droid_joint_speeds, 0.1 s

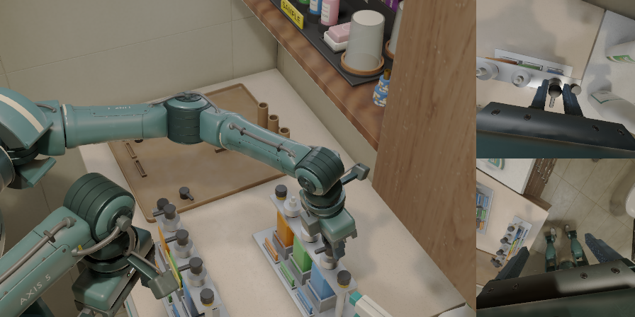R joints 119 15 -92 87 118 -97 74, 417 -9 354, 0 0 -100, 0 -100 0, 110. L joints 79 41 -68 66 65 -95 69, 605 359 172, 15 15 -98, 75 -67 1, 28. Torso joints 463. Base. Camera 750 -380 1063, -30 67 -67, 92 39 -2

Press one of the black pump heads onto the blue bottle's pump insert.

[0.00, 0.00, 0.00, 0.00, 0.00, 0.00, 0.00, 0.00, 0.00, 0.00, 0.00, 0.00, 0.00, 0.00, 0.00, 0.69, 0.000, 0.000, 0.000, 0.00]
